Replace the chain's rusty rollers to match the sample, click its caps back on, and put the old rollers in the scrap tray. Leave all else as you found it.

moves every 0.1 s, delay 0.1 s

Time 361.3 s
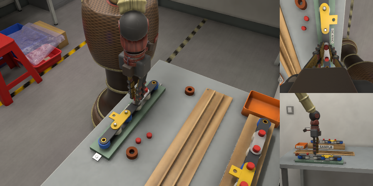C546 R499652400500600501416499555017e493502466

R500502501
R500502501
R499502501
R499501501
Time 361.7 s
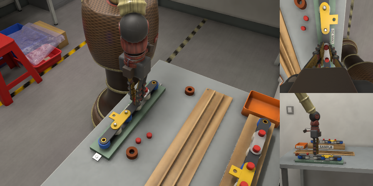C546 R499654400500600501416499555017e493503465

hold
hold
R500502501
R500505501
R500508501
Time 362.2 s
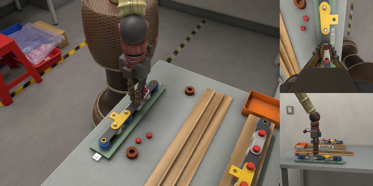C546 R499654400500600501416499555017e493503465

R500511501
R500512501
R500510502
R500503502
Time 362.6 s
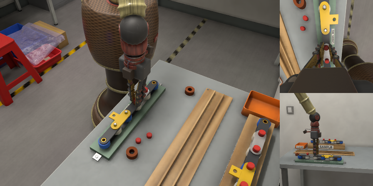C546 R499655400500600501416499555017e493504464

R500498502
R500497502
hold
hold
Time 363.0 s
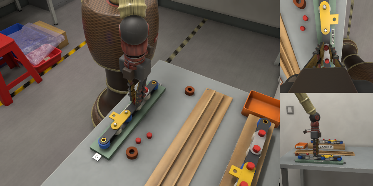C546 R499655400500600501416499555017e493503465

R499497502499500500516
hold
hold
hold
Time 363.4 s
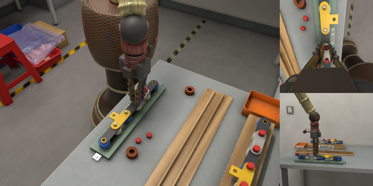C546 R499655400500600500416500555019e493503465

hold
hold
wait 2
R500497501
R500494501
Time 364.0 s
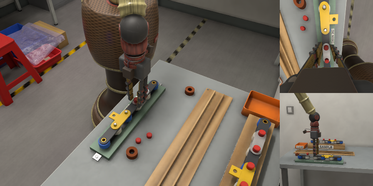C546 R499655400500600500416500555033e493503465

R500490501
R499485501
R501483497
R504482489
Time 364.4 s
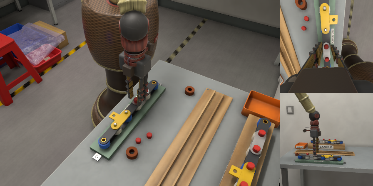C546 R499651400500600500416500555033e493500468

R509488478
R513496466
R516506461
R516513459
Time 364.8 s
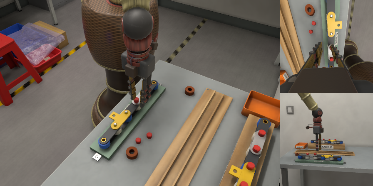C546 R504647389500600500416499555033e495506461

R514519464
R511522471
R508522479
R505521488
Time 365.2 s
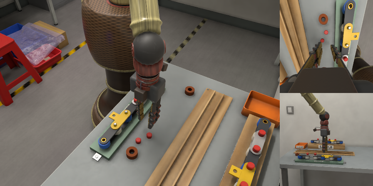C546 R509656374499600501416499555033e499518450

R502517495
R500510499
R500504500
hold
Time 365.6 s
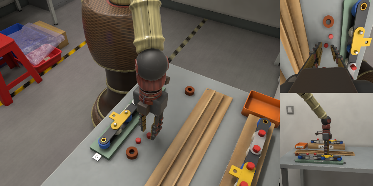C546 R510663371500600501416499555033e499522448

R500499501
hold
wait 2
R499504501
R498509501
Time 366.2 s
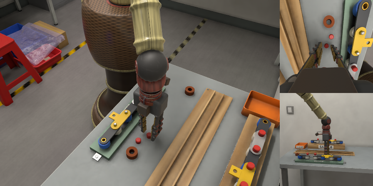C546 R511664371500600500416500555033e499523447

R499511502
R499508501
hold
hold
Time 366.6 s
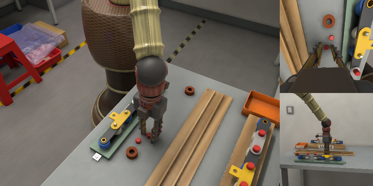C546 R510669371500600501416499555033e499526446

hold
hold
R500499501500500500475
hold
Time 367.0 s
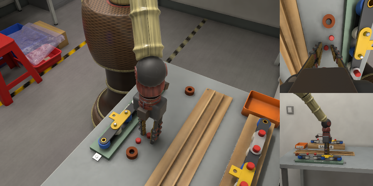C546 R510669371500600500416499555033e499526446

hold
hold
hold
hold
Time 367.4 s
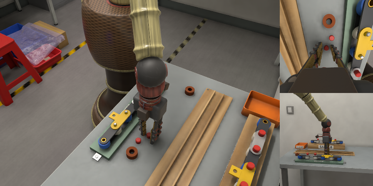C546 R510669371500600500416499555025e499526446

hold
hold
hold
hold
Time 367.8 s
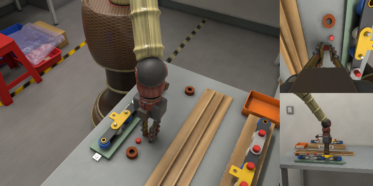C546 R510669371500600500416499555017e499526446

R500497502
R500495502
R499492501
R497485503
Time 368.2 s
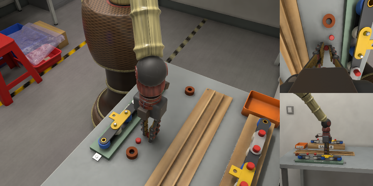C546 R510667371500600500416499555017e499525446

R493477506
R485468512
R476464519
R470467524
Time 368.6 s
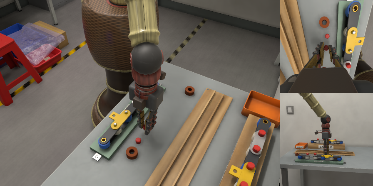C546 R505656375500600500416500555017e496515453

R467474526
R470485524
R475494520
R484502513
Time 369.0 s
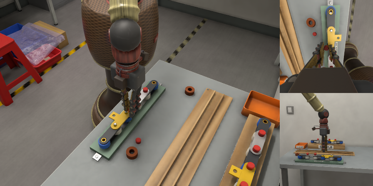C546 R492649385500600500416500555017e489506460

R493504506
R498504503
hold
hold
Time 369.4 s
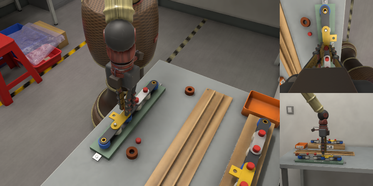C546 R491651386500600501416499555017e488506460

hold
R499498501
hold
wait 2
R499501501
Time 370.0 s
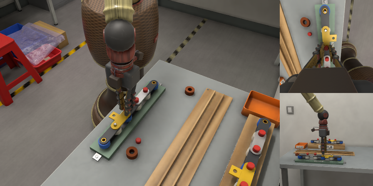C546 R491651386500600500416499555017e488506460

R499503501
R499503501
R499502501
R499501502
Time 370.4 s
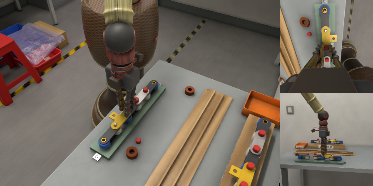C546 R490653386500600501416499555017e488508459

R500501502
R500502501
R500503501
hold
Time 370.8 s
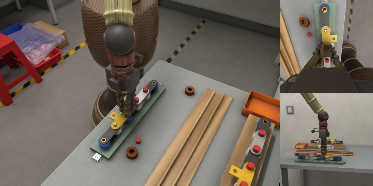C546 R490654386500600501416499555017e488509458

hold
R499502501
R499505501
R499508501
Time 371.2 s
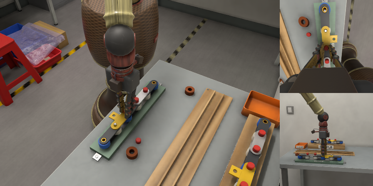C546 R490655386500600500416500555017e488509458

R499511501
R500511501
R500510501
R500504501
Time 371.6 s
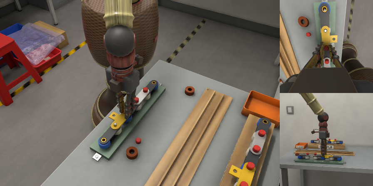C546 R490655386500600500416500555017e488510457

R500499501
R499498501
hold
hold
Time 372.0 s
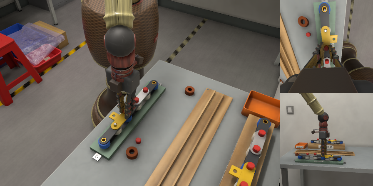C546 R490655386500600501416499555017e488509458

R500498501500501500516
hold
R500498501500500500500
hold
hold
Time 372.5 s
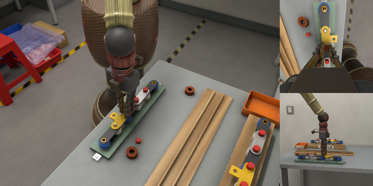C546 R490655386500600501416499555018e488509458

hold
hold
hold
R499497502
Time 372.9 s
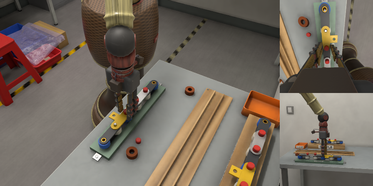C546 R491655386500600501416499555033e488509458

R499494501
R499489501
R499485501
R502481497
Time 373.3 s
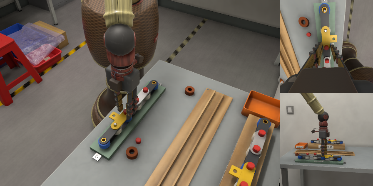C546 R490653386500600501416499555033e488507460

R506479489
R512486478
R517500467
R519515463
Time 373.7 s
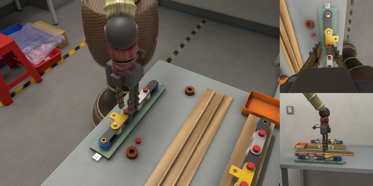C546 R494647380500600501417499555033e491509456

R517526467
R512529477
R507527487
R503520495
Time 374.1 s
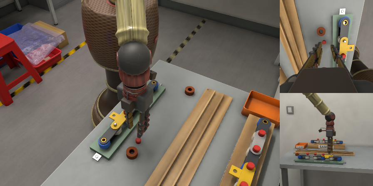C546 R500658366499600502417498555033e494522446

R501513499
R500506501
hold
hold
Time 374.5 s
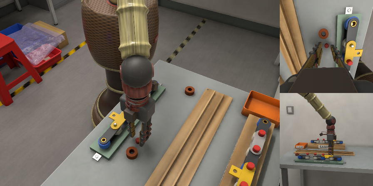C546 R501664365500600501416499555033e494525445

R499499501
hold
hold
hold
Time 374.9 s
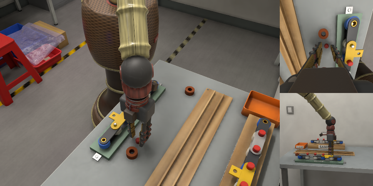C546 R501664365500600501416499555033e494525445

R500503502
R499508502
R499511502
R499508501
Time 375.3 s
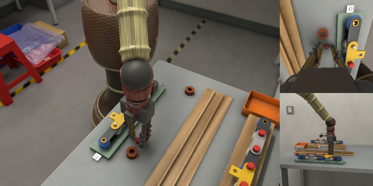C546 R501667366500600501416499555033e494528444

hold
hold
hold
hold
R500499501500500500475
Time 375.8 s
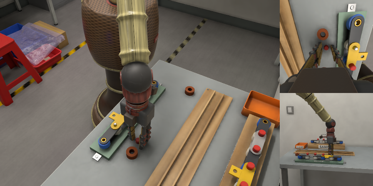C546 R501668366500600501416499555033e494528443

hold
hold
R499498501
hold
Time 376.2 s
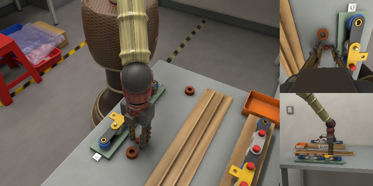C546 R501669366500600501416499555028e494528443

hold
hold
hold
hold
